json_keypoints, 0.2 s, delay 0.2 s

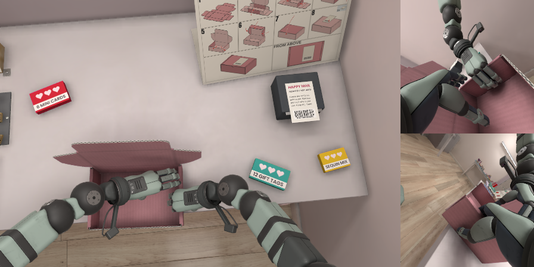R 515 -85 824, 0 16 -99, -5 99 16, 5, tips 15 31 104, 18 48 105, 4 48 105, -11 47 102. L 560 -33 881, 8 -26 -96, -28 92 -28, 81, tips 12 10 103, 18 -89 104, 3 -90 105, -11 -90 102. Base. Camera 453 -122 1785, 26 -2 -97, -6 -100 1
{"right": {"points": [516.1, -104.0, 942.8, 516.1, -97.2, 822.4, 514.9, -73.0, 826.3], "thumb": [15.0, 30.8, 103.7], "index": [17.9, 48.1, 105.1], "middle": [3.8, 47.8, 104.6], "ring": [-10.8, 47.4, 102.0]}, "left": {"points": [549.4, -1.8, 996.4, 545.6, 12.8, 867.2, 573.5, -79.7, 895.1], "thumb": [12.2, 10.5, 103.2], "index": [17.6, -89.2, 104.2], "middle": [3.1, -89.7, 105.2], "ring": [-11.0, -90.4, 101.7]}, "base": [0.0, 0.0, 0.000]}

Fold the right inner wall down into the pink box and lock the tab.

{"right": {"points": [515.6, -105.0, 939.8, 515.0, -96.2, 819.7, 514.1, -76.4, 822.9], "thumb": [14.0, 41.0, 100.3], "index": [17.4, 39.8, 102.0], "middle": [3.3, 43.3, 102.7], "ring": [-10.5, 45.5, 101.2]}, "left": {"points": [551.9, -2.9, 983.3, 548.0, 11.7, 854.1, 575.9, -80.8, 881.9], "thumb": [12.2, 10.5, 103.3], "index": [18.2, -89.0, 104.4], "middle": [3.1, -89.9, 105.2], "ring": [-10.9, -90.4, 101.7]}, "base": [0.0, 0.1, 0.000]}
